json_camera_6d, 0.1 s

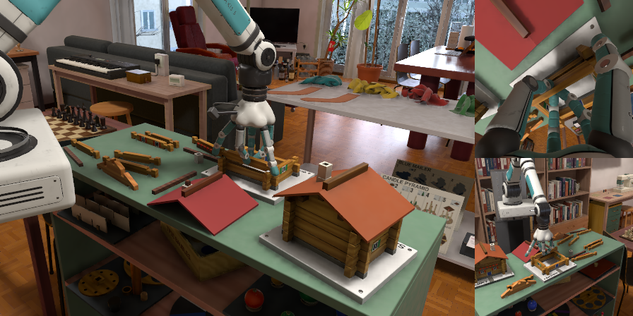R 33 -1 1011, -4 92 38, 63 -27 73, 9, tips 0 -13 146, 90 -29 145, 7 10 146, -7 10 146, -95 -31 143. Base. Camera 470, 3 -92 -39
{"arm": {"position": [0.033, -0.001, 1.011], "rotation": [-0.776, -0.269, 0.571, 0.629, -0.269, 0.729], "gripper": 0.009, "thumb": [0.000, -0.013, 0.146], "index": [0.090, -0.029, 0.145], "middle": [0.007, 0.010, 0.146], "ring": [-0.007, 0.010, 0.146], "little": [-0.095, -0.031, 0.143]}, "base": [0.000, 0.000, 0.000]}

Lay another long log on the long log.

{"arm": {"position": [0.033, 0.005, 1.014], "rotation": [-0.775, -0.270, 0.572, 0.631, -0.268, 0.728], "gripper": 0.000, "thumb": [0.000, 0.000, 0.138], "index": [0.089, -0.029, 0.145], "middle": [0.004, 0.000, 0.141], "ring": [-0.004, 0.001, 0.141], "little": [-0.099, -0.032, 0.140]}, "base": [0.000, 0.000, 0.000]}
